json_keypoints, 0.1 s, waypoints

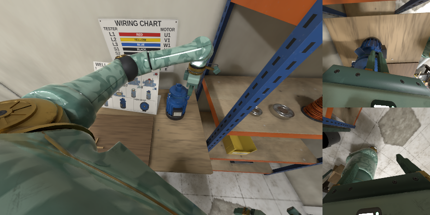R 258 -288 -13, 0 -1 -100, -12 -99 1, 110. L 548 172 214, -1 0 -100, -95 -30 1, 9. Base. Head 36 50. Camera 121 45 592, 52 38 -77, 59 -81 0
{"right": {"points": [258.6, -287.2, 106.9, 265.9, -223.6, -13.6, 250.5, -352.7, -12.5]}, "left": {"points": [548.2, 172.1, 333.8, 533.7, 167.4, 213.9, 561.5, 176.1, 213.7]}, "base": [0.0, 0.0, 0.000], "head": [0.630, 0.873]}

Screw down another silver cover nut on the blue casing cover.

{"right": {"points": [258.3, -286.6, 107.1, 265.0, -223.4, -13.6, 250.7, -352.6, -12.1]}, "left": {"points": [546.5, 170.9, 334.3, 536.3, 174.2, 214.4, 555.4, 167.8, 214.3]}, "base": [-0.4, -0.2, 0.000], "head": [0.636, 0.872]}
